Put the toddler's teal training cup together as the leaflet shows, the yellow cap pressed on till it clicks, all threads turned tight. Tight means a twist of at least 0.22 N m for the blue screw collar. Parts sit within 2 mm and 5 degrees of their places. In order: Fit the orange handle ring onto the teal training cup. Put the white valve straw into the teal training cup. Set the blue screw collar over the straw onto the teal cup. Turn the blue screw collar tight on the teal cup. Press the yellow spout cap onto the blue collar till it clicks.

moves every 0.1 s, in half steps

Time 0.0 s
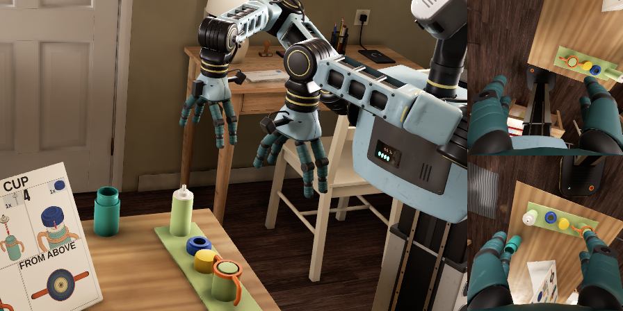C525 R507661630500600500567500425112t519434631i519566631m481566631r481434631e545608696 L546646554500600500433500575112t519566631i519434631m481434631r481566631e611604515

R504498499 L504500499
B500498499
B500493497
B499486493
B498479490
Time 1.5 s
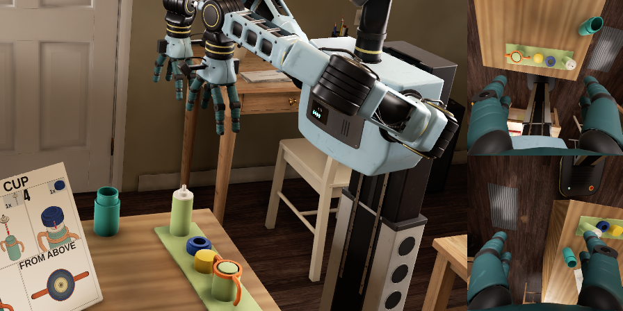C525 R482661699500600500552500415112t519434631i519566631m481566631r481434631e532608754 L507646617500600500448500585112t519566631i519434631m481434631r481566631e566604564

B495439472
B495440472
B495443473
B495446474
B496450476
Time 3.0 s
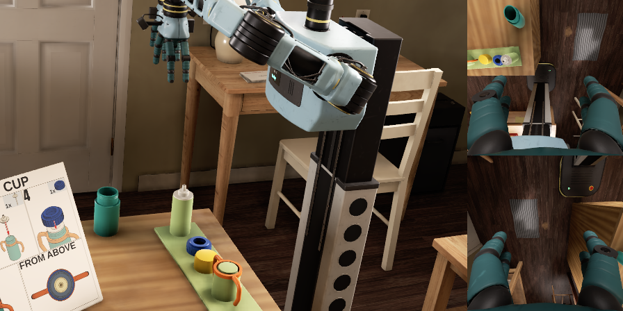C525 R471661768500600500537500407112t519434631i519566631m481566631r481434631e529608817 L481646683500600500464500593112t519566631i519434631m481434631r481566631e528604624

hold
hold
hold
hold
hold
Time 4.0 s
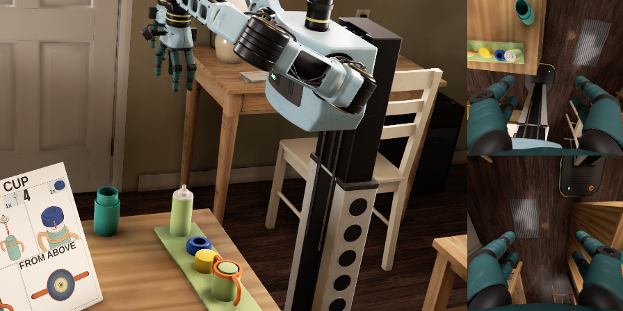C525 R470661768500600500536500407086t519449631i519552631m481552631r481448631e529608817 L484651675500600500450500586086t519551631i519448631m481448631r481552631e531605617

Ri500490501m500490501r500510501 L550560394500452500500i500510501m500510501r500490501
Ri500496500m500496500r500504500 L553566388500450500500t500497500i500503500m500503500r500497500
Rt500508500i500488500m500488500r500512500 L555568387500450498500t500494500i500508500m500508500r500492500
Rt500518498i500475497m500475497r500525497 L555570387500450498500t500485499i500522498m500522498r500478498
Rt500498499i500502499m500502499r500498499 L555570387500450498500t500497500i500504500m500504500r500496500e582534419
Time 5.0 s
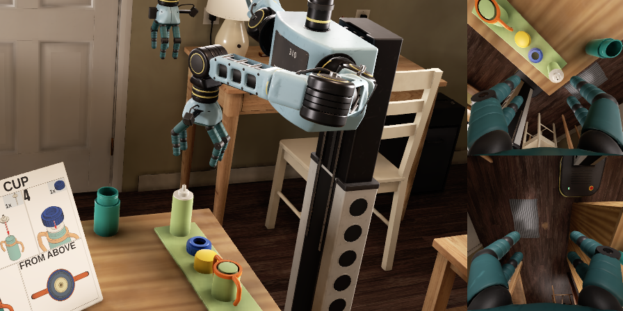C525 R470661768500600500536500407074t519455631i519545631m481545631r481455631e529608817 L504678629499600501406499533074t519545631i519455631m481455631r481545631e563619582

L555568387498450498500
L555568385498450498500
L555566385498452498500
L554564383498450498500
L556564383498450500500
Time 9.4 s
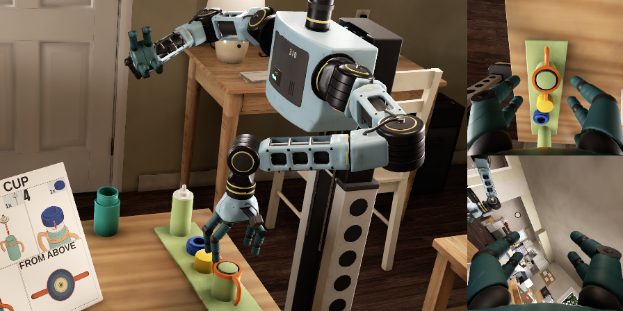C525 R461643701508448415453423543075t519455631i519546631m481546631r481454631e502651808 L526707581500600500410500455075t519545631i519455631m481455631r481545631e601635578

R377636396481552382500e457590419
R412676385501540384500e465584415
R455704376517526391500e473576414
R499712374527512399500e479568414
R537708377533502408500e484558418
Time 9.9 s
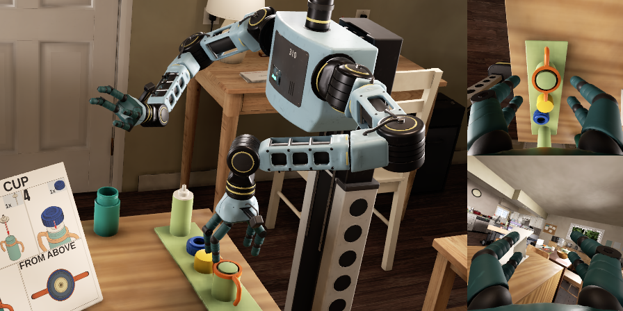C525 R445675680456461419425466557075t519455631i519546631m481546631r481454631e495668791 L527707581500600500410500455075t519545631i519455631m481455631r481545631e601635578

R565692385535494418500e487548423
R584668400533488430500e490538431
R590640417530484443500e492530440
R583608437526484454500e495522452
R567578456520488467500e497514466
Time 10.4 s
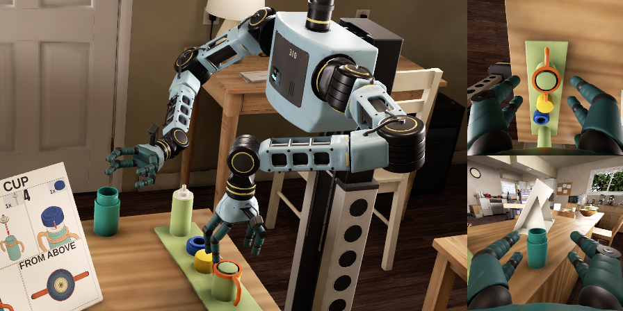C525 R461710659453503412412496546075t519455631i519546631m481546631r481454631e493676777 L527707581500600500410500455075t519545631i519455631m481455631r481545631e601635578

R546548473512492479500
hold
R511510496503498495500
R504502501502498498500
hold
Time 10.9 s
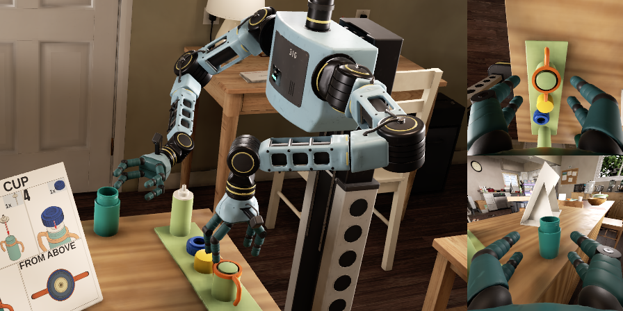C525 R465715656456510411410500544075t519455631i519546631m481546631r481454631e493677774 L527707581500600500410500455075t519545631i519455631m481455631r481545631e601635578

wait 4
R499498504
hold
hold
R500498502
hold
hold
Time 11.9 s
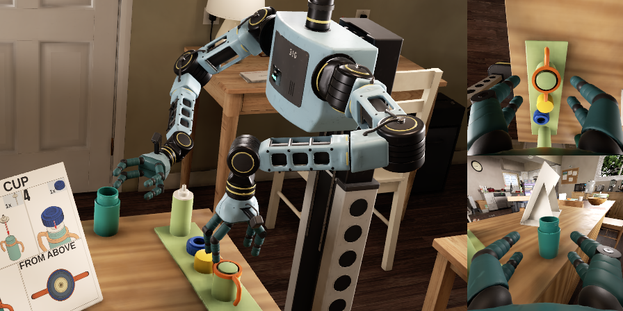C525 R465715656457510410410500544075t519455631i519546631m481546631r481454631e493677775 L527707581500600500410500455075t519545631i519455631m481455631r481545631e601635578

L499510504t500495500i500504500m500504500r500496500
L497524505
L496542503i500504500m500504500r500496500
L496554503t500498500i500504500m500504500r500496500
L500552502t500491499i500513499m500513499r500487499
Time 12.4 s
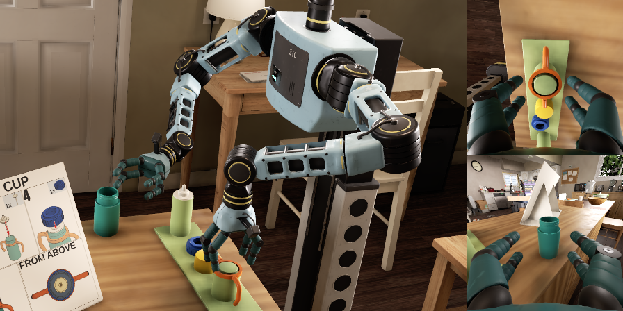C525 R465715656457511411410500544075t519455631i519546631m481546631r481454631e493677775 L526713581500600500410500455066t519541631i519459631m481459631r481541631e599635578

L501542504t500497500i500504500m500504500r500496500
L501524504t500502500i500498500m500498500r500502500
hold
L502502502
hold
hold
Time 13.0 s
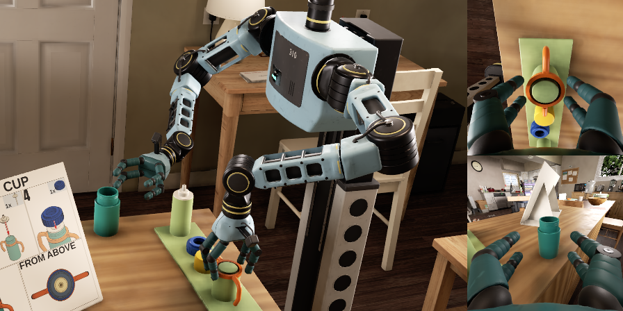C525 R465715656457510410410500544075t519455631i519546631m481546631r481454631e493677775 L526718582500600500410500455063t519540631i519460631m481461631r481540631e597636578

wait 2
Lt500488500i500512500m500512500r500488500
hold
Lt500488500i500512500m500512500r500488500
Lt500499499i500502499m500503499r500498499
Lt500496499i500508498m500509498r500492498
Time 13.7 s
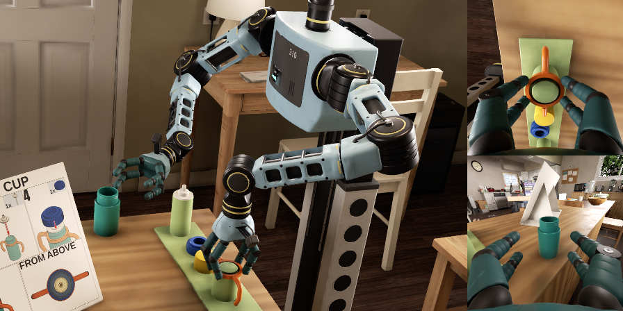C525 R465715656457510410410500544075t519455631i519546631m481546631r481454631e493677775 L526718582500600500410500455047t519531631i519468631m481467632r481532631e597636578

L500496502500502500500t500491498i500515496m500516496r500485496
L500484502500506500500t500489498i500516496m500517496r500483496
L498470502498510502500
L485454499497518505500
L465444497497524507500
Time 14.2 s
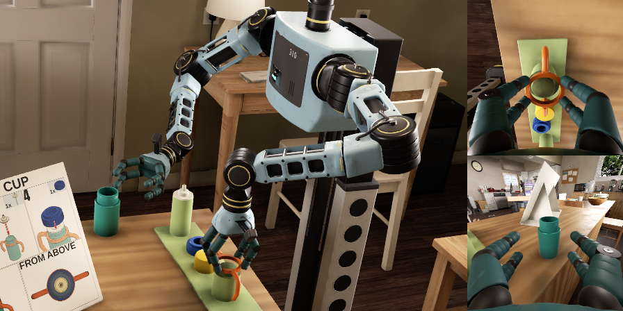C525 R465715656457510410410500544075t519455631i519546631m481546631r481454631e493677775 L525714581498600499408498461044t519530631i519469631m481469631r481531631e599636578

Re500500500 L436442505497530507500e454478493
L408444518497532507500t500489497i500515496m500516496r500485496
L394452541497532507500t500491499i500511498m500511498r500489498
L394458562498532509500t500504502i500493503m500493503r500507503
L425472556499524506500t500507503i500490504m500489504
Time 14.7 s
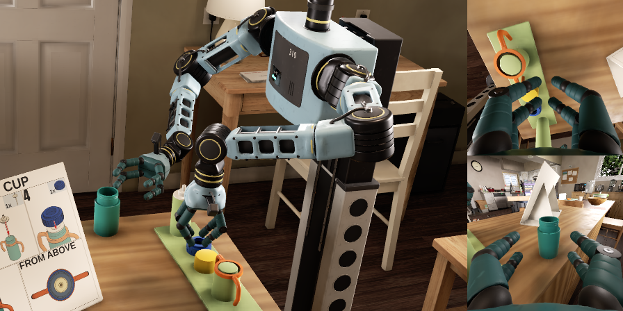C525 R464715656457511411410500544075t519455631i519546631m481546631r481454631e493677775 L506704587494600499402494482019t519519630i519484629m481484629r481516629e585631577

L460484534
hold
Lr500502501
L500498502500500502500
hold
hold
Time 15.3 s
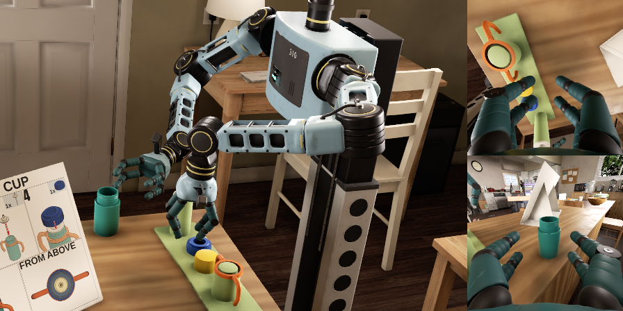C525 R465715656457510410410500544075t519455631i519546631m481546631r481454631e493677775 L503703590492600499401492486029t519523631i519477631m481477631r481523631e580630577

L516500497500494498500t500509500i500491500m500491500r500509500
L535500491499488496500t500520500i500479500m500479500r500521500
L563504479501478494500t500520500i500479500m500479500r500521500
L586508471501470494500i500485500
L599510466502464491500
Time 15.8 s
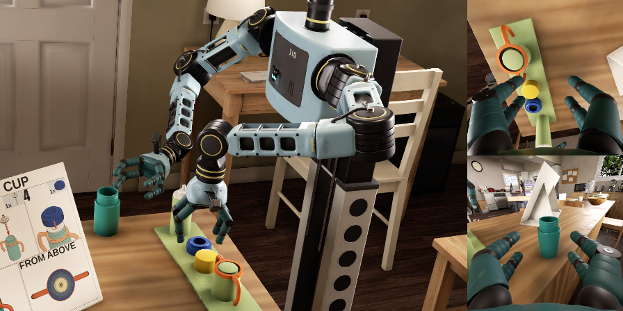C525 R465715656457510410410500544075t519455631i519546631m481546631r481454631e493677775 L510703587495600499403495476070t519544631i519458631m481457631r481543631e588631577

L598510468502462491500
L579512476502468491500
L558514484503476493500
L533510491501486496500
hold
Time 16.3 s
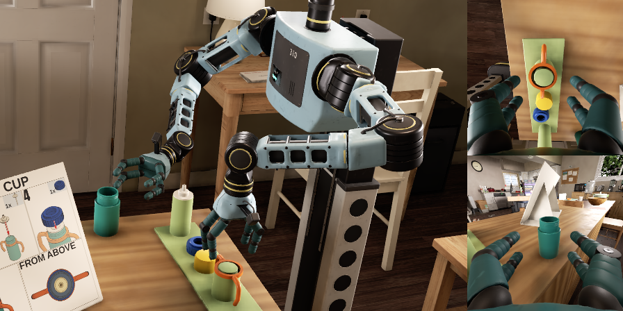C525 R465715656457510410410500544075t519455631i519546631m481546631r481454631e493677775 L525706582499600500410499457074t519545631i519455631m481455631r481545631e601635578

L506500501
hold
hold
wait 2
L502512502t500495500i500505500m500505500r500495500
L502528502500502500500
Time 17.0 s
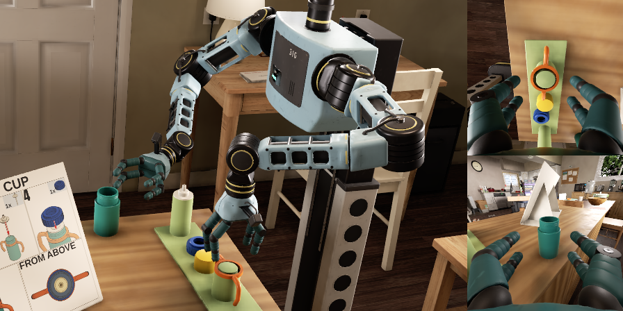C525 R465715656457510410410500544075t519455631i519546631m481546631r481454631e493677775 L526707582500600500410500456072t519544631i519456631m481456631r481544631e601635578

L503546504500506500500i500506500m500506500r500494500
L503558504500508498500t500489499i500518498m500518498r500482498
L503554504t500499500i500501500m500501500r500499500
L502542502500506500500t500502500
L502526502
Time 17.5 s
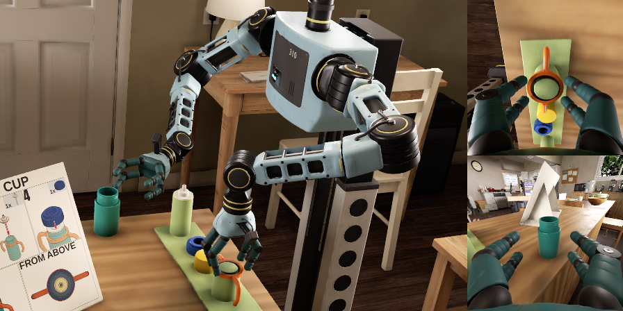C525 R465715656457511411410500544075t519455631i519546631m481546631r481454631e493677775 L526717582501600500409501460058t519538631i519464631m481464631r481536631e598635578

Li500496500r500504500
hold
hold
hold
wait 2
Lt500488500i500512500m500512500r500488500
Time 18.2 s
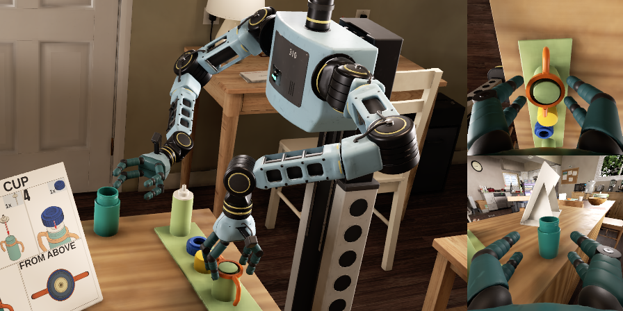C525 R465715656457510410410500544075t519455631i519546631m481546631r481454631e493677775 L526719581500600500408500461062t519539631i519461631m481461631r481539631e598636578

hold
Lt500488500i500512500m500512500r500488500
Lt500499500i500502500m500503500r500498500
Lt500496499i500508498m500509498r500492498
Lt500491497i500515496m500516496r500486496
Lt500490497i500516496m500518496r500483496
L501498504m500516496
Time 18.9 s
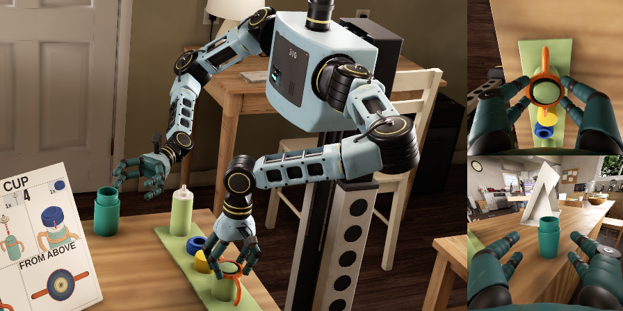C525 R465715656457510410410500544075t519455631i519546631m481546631r481454631e493677775 L526719581500600500408500461044t519530630i519470631m481469631r481531631e598636578

hold
hold
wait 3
L500484502498504500500
L498468500498508502500
L485452499497516505500
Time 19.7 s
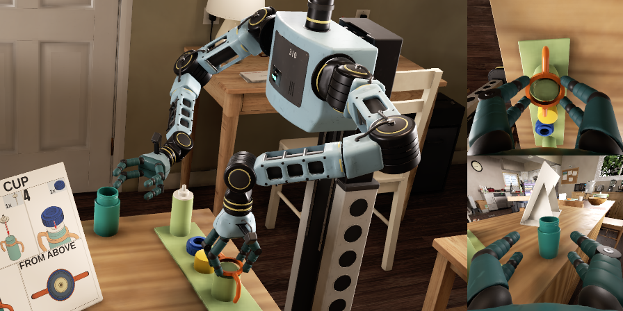C525 R465715656457510410410500544075t519455631i519546631m481546631r481454631e493677775 L526716581500600500407500463044t519530630i519470631m481469631r481531631e598636578

L467442498497524507500
L438438506497528507500
L412440519497530507500e429476494
L397444545498530509500e409472494
L392452564498532509500e404468499
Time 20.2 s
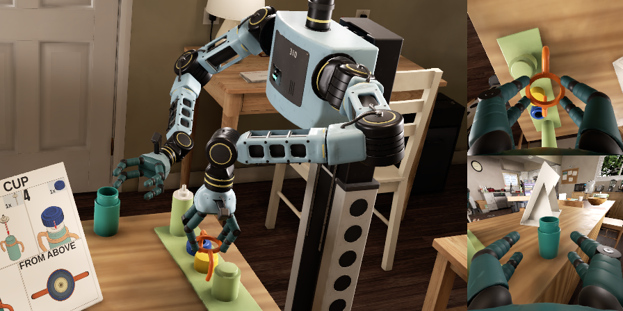C525 R465715656457511411410500544075t519455631i519546631m481546631r481454631e493677775 L511704585495600499402495482044t519530630i519470631m481469631r481531631e590632577

L396458582500532508500
L402464593500532508500
L405466598500530510500
L406470600500530510500
L406472602502530510500
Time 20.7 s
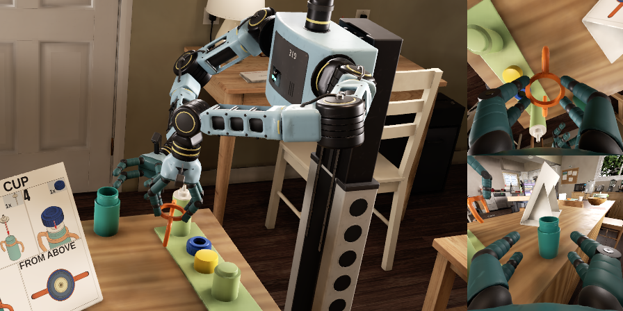C525 R465715656457510411410500544075t519455631i519546631m481546631r481454631e493677775 L491698603489599500401489504044t519530630i519470631m481469631r481531631e570627579

L406474602502532510500
L404474603502532510500
L404474601502532510500
L405476598502530510500e405490556
L406478592502530510500
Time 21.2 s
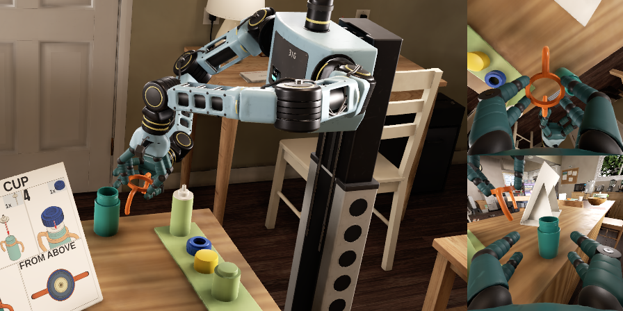C525 R465715656457510411410500544075t519455631i519546631m481546631r481454631e493677775 L471693623484599504405484525044t519530630i519470631m481469631r481531631e550626587

L414482582504530509500
L426488568504530509500
L443496550504526507500
L460500534502520508500
L478502521
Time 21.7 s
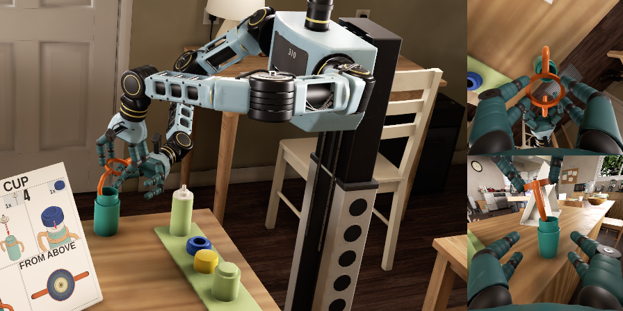C525 R465715656457510411410500544075t519455631i519546631m481546631r481454631e493677775 L458691635481598509412479542044t519530630i519470631m481469631r481531631e537626597

hold
hold
hold
hold
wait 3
L496508499
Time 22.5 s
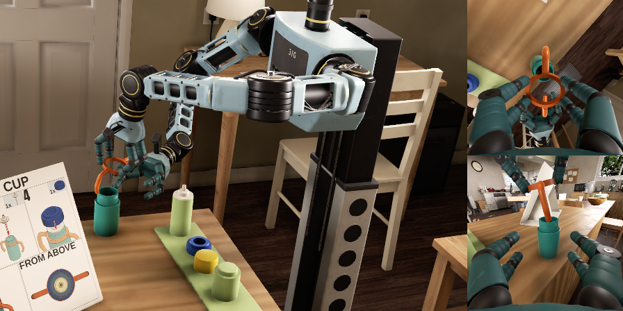C525 R465715656457510410410500544075t519455631i519546631m481546631r481454631e493677775 L457691636480597509412478543044t519530630i519470631m481469631r481531631e537627598

L490520500
L488540500
L488556500
L492564502
L498564500502500500500
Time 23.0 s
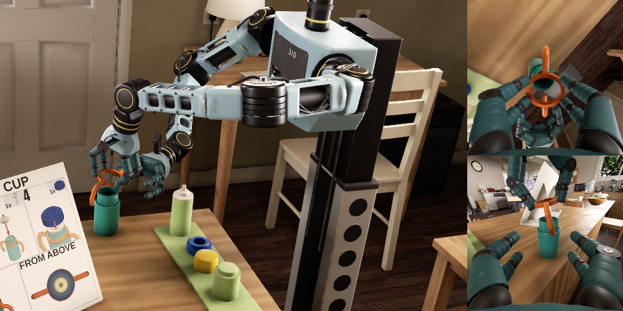C525 R465715656457510410410500544075t519455631i519546631m481546631r481454631e493677775 L454699635480598509412478543044t519530630i519470631m481469631r481531631e534631600

L500552502
L502538500
L502524500
hold
L496504503
